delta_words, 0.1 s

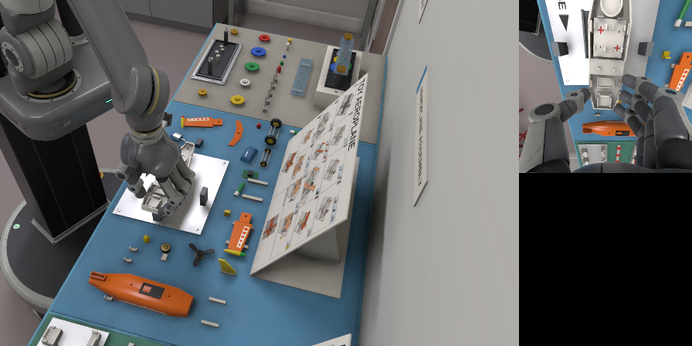R -164 794 633, 1 100 -1, 96 -1 -29, 49, tips 0 -38 176, 30 35 178, 0 34 178, -30 27 178. Base. Camera 887, 5 75 66, 100 -7 0

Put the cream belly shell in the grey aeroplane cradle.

R right 1 down 10 away 24 ccw 2 close 14t500519495i500488498m500488497r500490497 B500500500
